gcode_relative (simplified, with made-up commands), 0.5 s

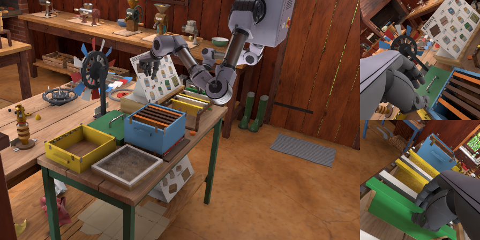R 394 -283 143, 0 7 -100, 1 100 7, 12, tips 14 34 124, 22 61 125, 5 61 124, -11 40 62, -27 38 55. L 431 299 406, 8 -5 -100, -87 48 -10, 23, tips 15 -28 124, 22 -66 125, 5 -66 125, -11 -40 66, -27 -38 59. Base. Camera -357 1612 962, 38 -81 -46, -89 -46 8

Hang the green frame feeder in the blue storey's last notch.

T1 G91 G1 X1.5 Y1.0 Z100.5 A0.0 B0.0 C0.0 S0.3
T1 M100 (middle) 0.0 0.2 1.0
T1 M100 (ring) -0.1 1.0 -3.3
T1 M100 (little) -0.1 1.0 -2.9
T2 G91 G1 X0.0 Y0.0 Z0.0 A0.0 B0.0 C0.0 S23.1
